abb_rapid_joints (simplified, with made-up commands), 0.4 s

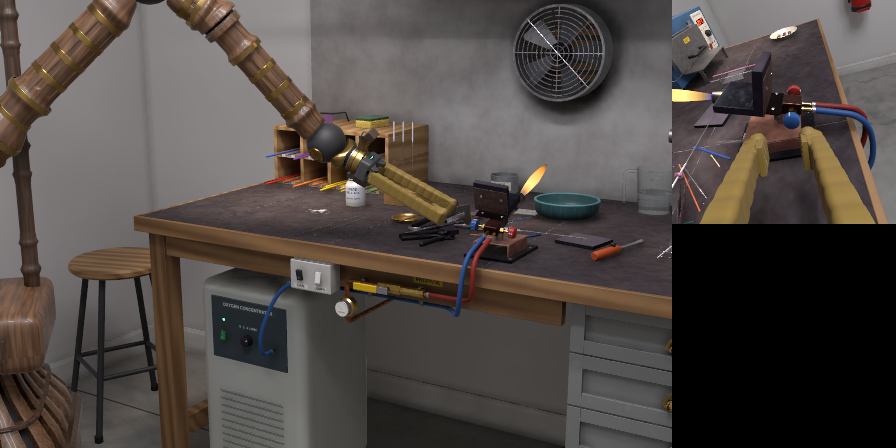R joints -88 41 98 57 -32 -25, 205 1130 899, 48 75 -45, 78 -60 -18, 38. Camera 2232 477 1363, -95 19 -23, 20 98 -1
MoveAbsJ [-87.9,41.2,98.5,56.5,-32.5,-25.3], v10, fine, tool0;
g_MoveTo 37.9;

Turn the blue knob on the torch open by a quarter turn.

MoveAbsJ [-85.7,44.8,94.2,54.3,-30.9,-24.7], v150, fine, tool0;
